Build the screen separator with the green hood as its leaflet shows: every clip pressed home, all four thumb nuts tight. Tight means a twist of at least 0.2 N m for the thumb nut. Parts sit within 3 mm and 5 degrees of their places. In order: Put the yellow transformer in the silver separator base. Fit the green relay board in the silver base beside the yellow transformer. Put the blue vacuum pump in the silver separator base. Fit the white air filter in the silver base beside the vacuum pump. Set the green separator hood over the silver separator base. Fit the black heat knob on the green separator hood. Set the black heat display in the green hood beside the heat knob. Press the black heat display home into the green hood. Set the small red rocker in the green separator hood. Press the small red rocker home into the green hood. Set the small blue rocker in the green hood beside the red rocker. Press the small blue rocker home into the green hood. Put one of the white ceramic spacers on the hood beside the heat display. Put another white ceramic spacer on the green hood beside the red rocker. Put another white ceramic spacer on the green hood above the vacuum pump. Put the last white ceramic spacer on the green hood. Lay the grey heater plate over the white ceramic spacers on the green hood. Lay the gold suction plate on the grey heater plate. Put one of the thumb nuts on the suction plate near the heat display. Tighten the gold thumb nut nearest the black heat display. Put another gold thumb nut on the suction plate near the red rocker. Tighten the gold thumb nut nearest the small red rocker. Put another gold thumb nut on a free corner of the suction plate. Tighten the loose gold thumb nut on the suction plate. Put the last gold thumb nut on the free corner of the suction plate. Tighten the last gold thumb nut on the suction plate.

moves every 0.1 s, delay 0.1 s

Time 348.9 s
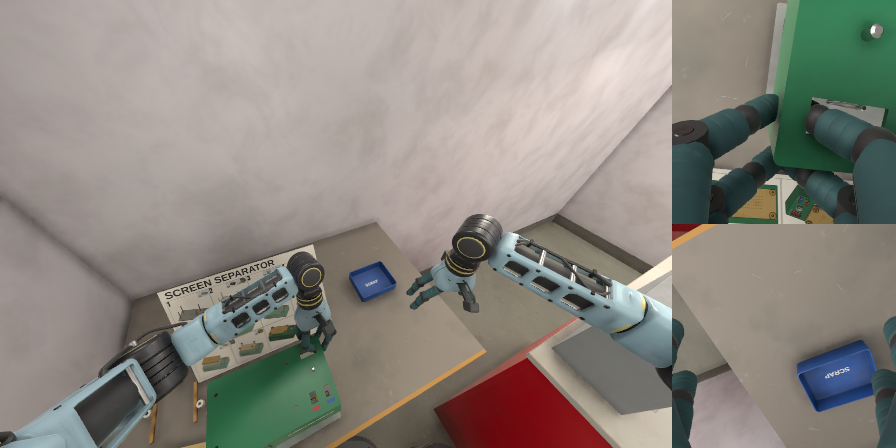C543 R565631321500600500400500500111t519434631i519566631m481566631r481434631e617578265 L489655304508593464416487448000t519505630i519492630m481494630r481503630e424607276 E500543

L498516498
L497517499499499501500
L497517499499498501500
L497517499
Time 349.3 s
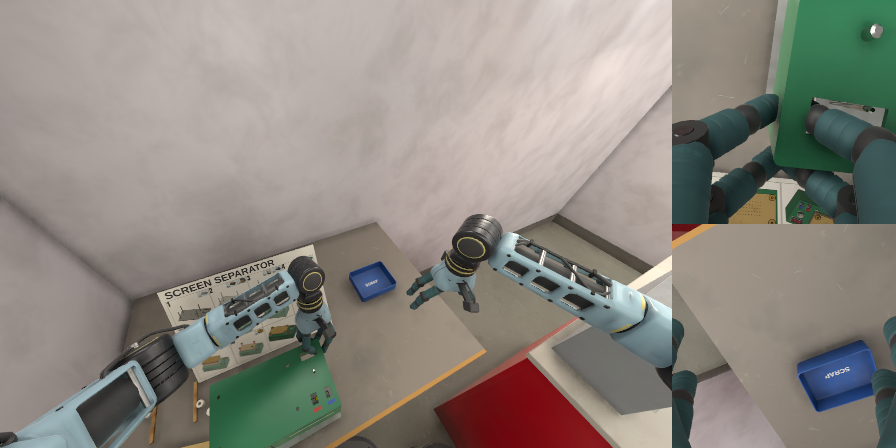C543 R565631321500600500400500500111t519434631i519566631m481566631r481434631e617578265 L489661304508593464417487447000t519505630i519492630m481494630r481503630e425608274 E500543

L498516498
L498515498
L499514499
L499513499
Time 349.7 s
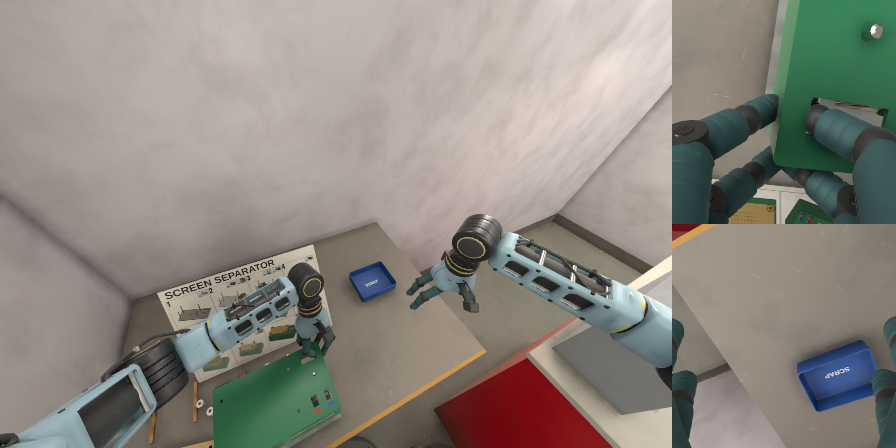C543 R565631321500600500400500500111t519434631i519566631m481566631r481434631e617578265 L488666304509593464417487445000t519505630i519492630m481494630r481503630e425609273 E500543

L499513499
L499513499
L499514499
L499513499
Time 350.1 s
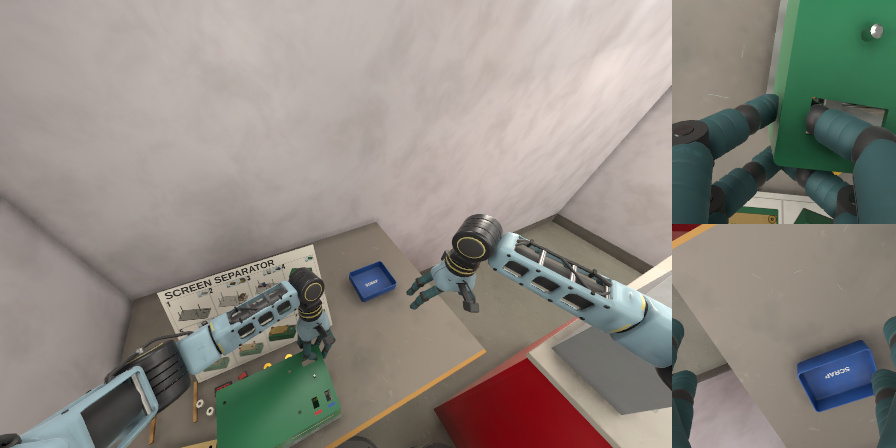C543 R565631321500600500400500500111t519434631i519566631m481566631r481434631e617578265 L488671304509593464417487445000t519505630i519492630m481494630r481503630e427609273 E500543

L499509499
hold
hold
hold
